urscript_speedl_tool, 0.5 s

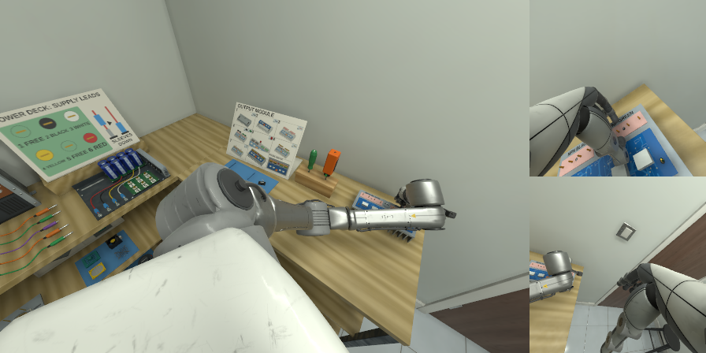R 470 256 106, 0 100 0, 89 0 46, 104, tips 9 -10 133, 25 112 135, 7 113 135, -11 113 131. L 552 609 413, 2 100 -1, -60 1 -80, 17, tips 16 -28 123, 18 -73 125, 7 -48 69, -11 -46 62. Base. Head 63 45. Camera 661, 0 70 71, 100 0 0

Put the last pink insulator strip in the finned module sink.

speedl(in_tool([0.000, 0.000, 0.000, 0.00, 0.00, 0.00]), a=5) # right
rq_move(0) # right
set_thumb([0.000, 0.000, 0.000]) # right
set_index([0.000, 0.000, 0.000]) # right
set_middle([0.000, 0.000, 0.000]) # right
set_ring([0.000, 0.000, 0.000]) # right
speedl(in_tool([-0.003, 0.003, -0.035, 0.00, -0.01, 0.02]), a=5) # left
rq_move(204) # left
set_thumb([-0.001, 0.002, -0.001]) # left
set_index([0.000, 0.000, 0.000]) # left
set_middle([0.000, 0.000, 0.000]) # left
set_ring([0.000, 0.000, 0.000]) # left
set_base([0.000, 0.000, 0.000])
set_head([0.00, 0.00])
